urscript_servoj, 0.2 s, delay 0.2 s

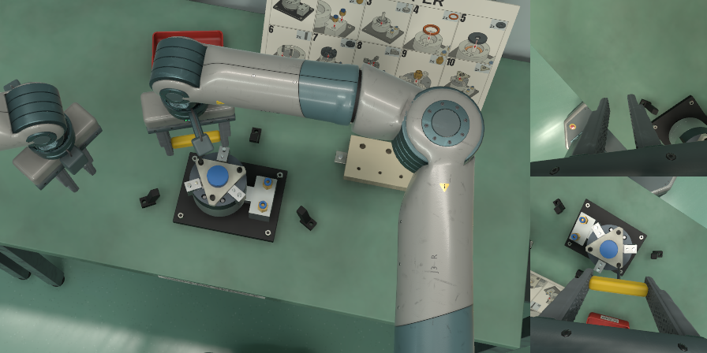R joints 98 2 -89 91 -82 91 -108, 540 115 208, 0 0 -100, -29 96 0, 79. L joints 106 60 -105 128 95 -84 -58, 474 306 159, 0 0 -100, 83 -56 0, 29. Torso joints 679. Base. Camera 119 -40 1328, 32 3 -95, 13 -99 1
servoj([1.7180, 0.0363, -1.5552, 1.5803, -1.4292, 1.5900, -1.8934]) # right
rq_move(98) # right
servoj([1.8471, 1.0522, -1.8354, 2.2276, 1.6569, -1.4720, -1.0140]) # left
rq_move(197) # left
set_torso([0.679])
set_base([0.000, 0.000, 0.0000])

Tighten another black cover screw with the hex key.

servoj([1.7553, 0.0353, -1.6097, 1.5826, -1.3955, 1.5382, -0.8860]) # right
rq_move(118) # right
servoj([1.8457, 1.0521, -1.8362, 2.2271, 1.6553, -1.4707, -1.0142]) # left
set_base([0.000, 0.000, 0.0003])
